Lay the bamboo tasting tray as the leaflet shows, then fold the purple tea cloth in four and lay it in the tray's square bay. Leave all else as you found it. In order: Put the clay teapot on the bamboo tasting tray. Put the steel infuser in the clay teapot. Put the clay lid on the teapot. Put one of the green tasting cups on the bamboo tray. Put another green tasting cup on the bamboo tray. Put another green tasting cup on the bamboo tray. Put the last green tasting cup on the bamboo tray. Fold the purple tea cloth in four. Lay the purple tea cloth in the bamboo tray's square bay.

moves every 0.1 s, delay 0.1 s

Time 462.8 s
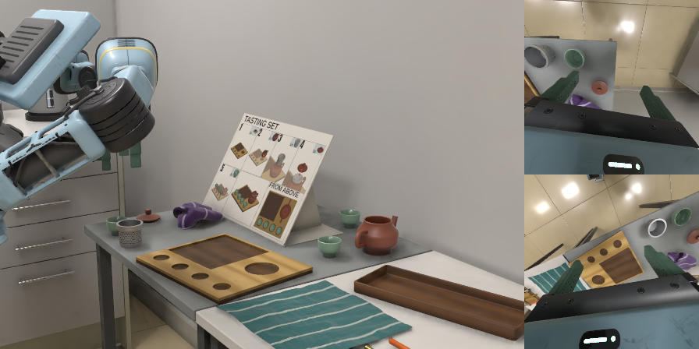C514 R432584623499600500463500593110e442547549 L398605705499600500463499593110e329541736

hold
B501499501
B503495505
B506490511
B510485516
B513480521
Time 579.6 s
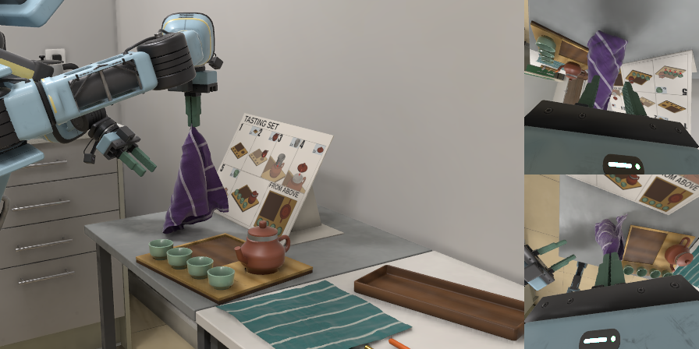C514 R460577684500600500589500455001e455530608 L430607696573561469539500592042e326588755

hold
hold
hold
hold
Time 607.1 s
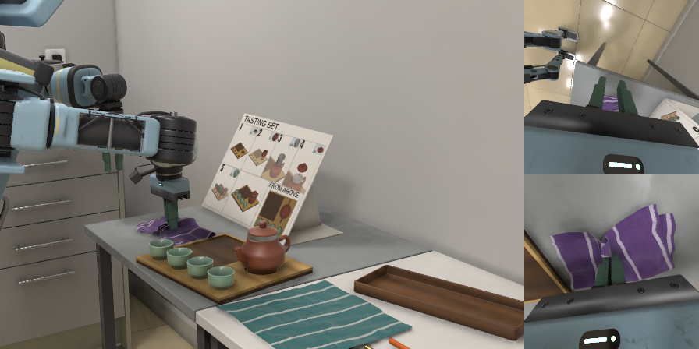C514 R444639684501600500437501578002e456569610 L403612721500600500579500561022e335560761

R500482500
R500490500
R500497500
hold
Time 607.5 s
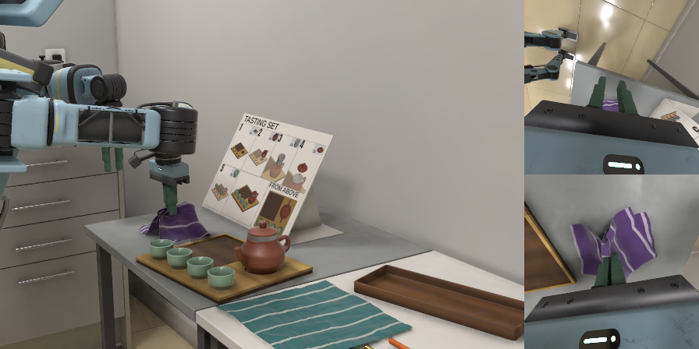C514 R444631684501600500437501578002e457564609 L402612721500600500579500561022e335560761

R500500500
hold
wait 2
R496494500
R492485500
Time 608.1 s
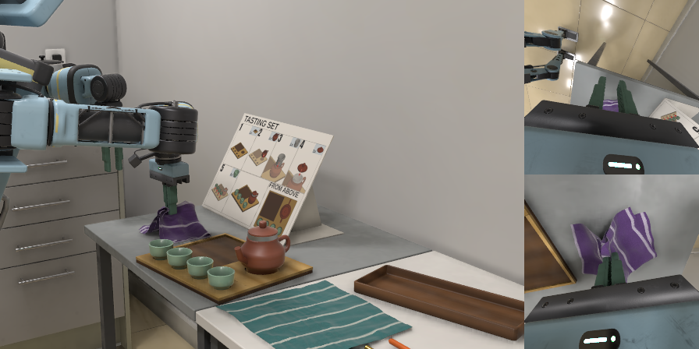C514 R444631684501600500437501578002e457564609 L402612721500600500579500561022e335560761

R487474500500499500500
R482467499500498501500
R481465499
R483468497500498500500
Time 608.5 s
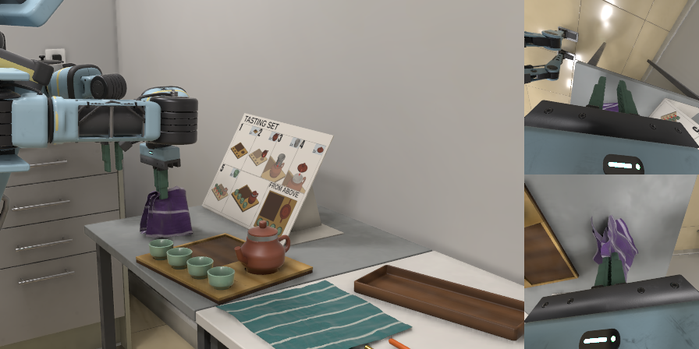C514 R438619684500600500436500577002e457559610 L402612721500600500579500561022e335560761

R491479494
R500494488
R510509483
R517520479
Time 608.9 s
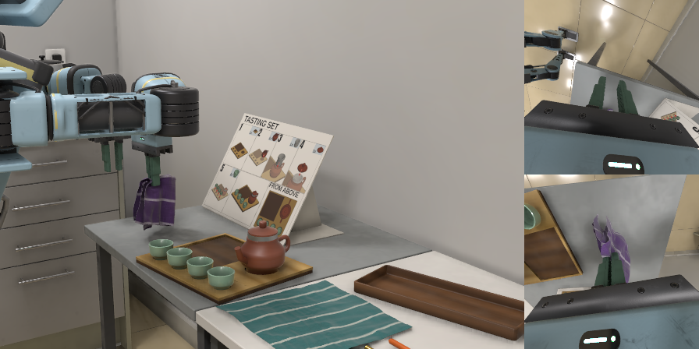C514 R435612680501600500435500576002e459555608 L402612721500600500579500561022e335560761

R521525476499500500500e509508476
R522525474498500499500
R524522472497500497500
R525520471495500496500
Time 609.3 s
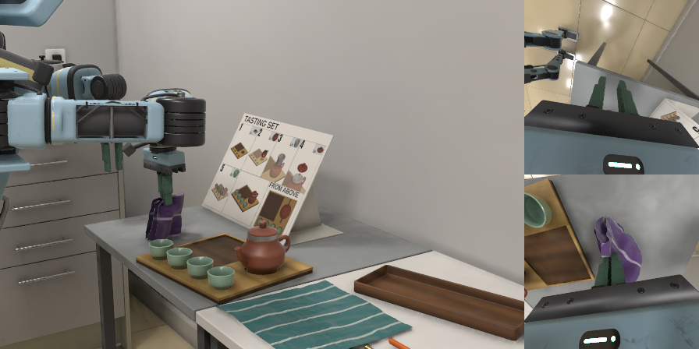C514 R444623670502600498435502576002e462558598 L402612721500600500579500561022e335560761

R526517470494500496500
R526515470494500496500
R526512470495500495500
R525509471495500496500
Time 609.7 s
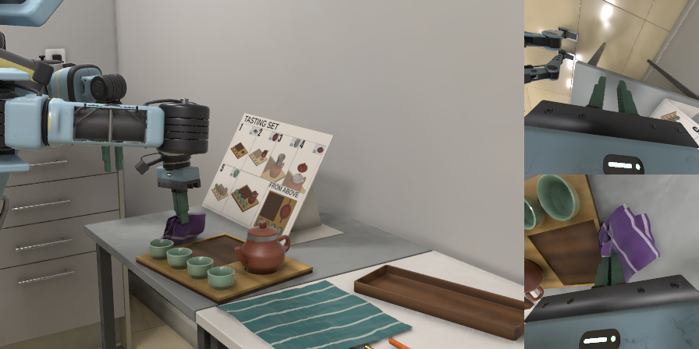C514 R455630657508599491435512575002e465560589 L402612721500600500579500561022e335560761

R525506471496500496500
R525504471496500497500
R525504471496500497500
R524504472496500497500
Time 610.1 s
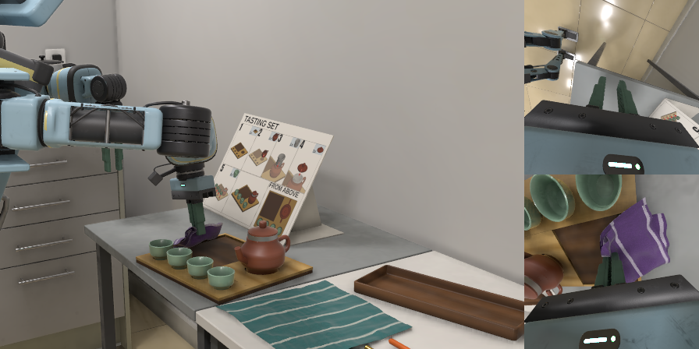C514 R466632645513598485436520574002e466560580 L402612721500600500579500561022e335560761

R523504473497500497500
R520505477497500497500
R515508482
R512510486499500499500
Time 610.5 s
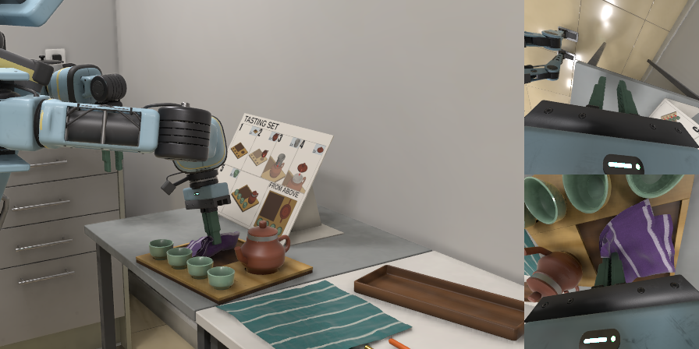C514 R475634634517597480437526573002e466559571 L402612721500600500579500561022e335560761

R509510490
R507509492
R504506495
hold
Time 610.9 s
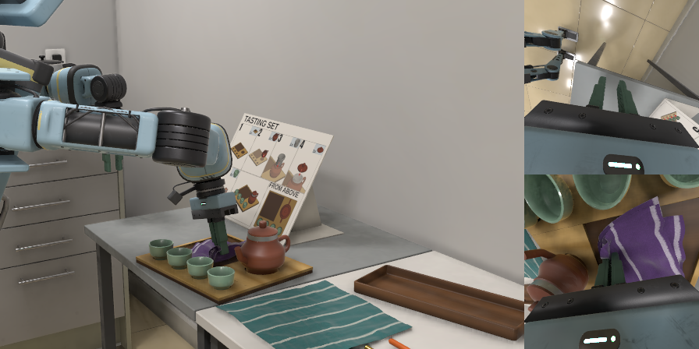C514 R479638630517596480437526573002e466561568 L402612721500600500579500561022e335560761

R500500500
hold
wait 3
R501500501500504500500
R502500502500508500500
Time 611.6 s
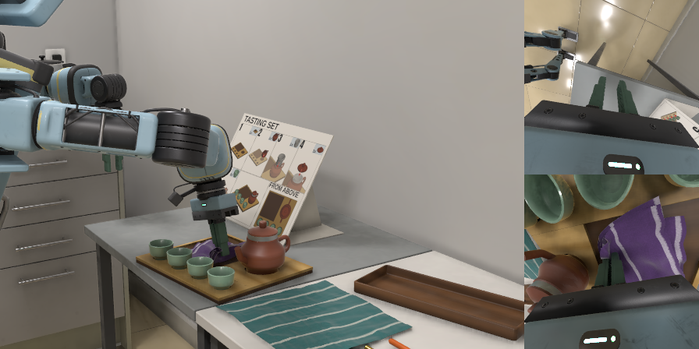C514 R479639630517596480437526573002e466561567 L402612721500600500579500561022e335560761

R503500502500511500500
R503500502500512500500
R502499502500512500500
R502499502500510500500
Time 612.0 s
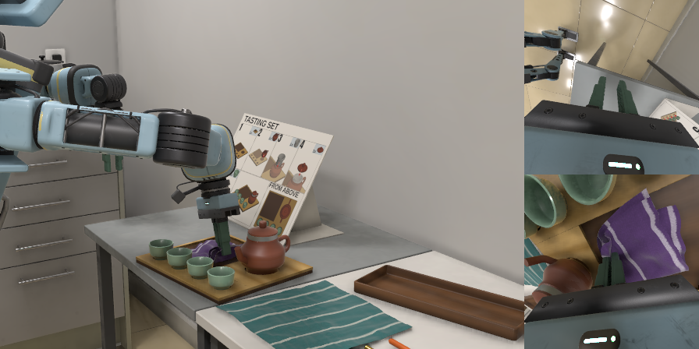C514 R480639631514596477450526583002e466562570 L402612721500600500579500561022e335560761

R501500501500506500500e501497504
hold
hold
hold
